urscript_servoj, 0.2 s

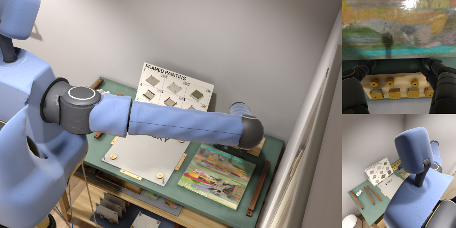R joints 76 68 -110 87 -45 -8 25, 719 -648 25, 21 -1 -98, 13 99 2, 120, tips 0 -72 177, 15 70 178, -15 70 178. Torso joints 933. Base. Camera -647 -852 1571, 66 27 -70, 42 -91 5
servoj([1.3271, 1.1890, -1.9249, 1.5154, -0.7874, -0.1385, 0.4371])
rq_move(55)
set_thumb([0.000, -0.072, 0.177])
set_index([0.015, 0.070, 0.178])
set_middle([-0.015, 0.070, 0.178])
set_torso([0.933])
set_base([0.000, 0.000, 0.0000])

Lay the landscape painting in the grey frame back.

servoj([1.3345, 1.2340, -1.9547, 1.5842, -0.7661, -0.1626, 0.4391])
set_thumb([0.000, -0.072, 0.176])
set_base([0.000, 0.000, -0.0002])
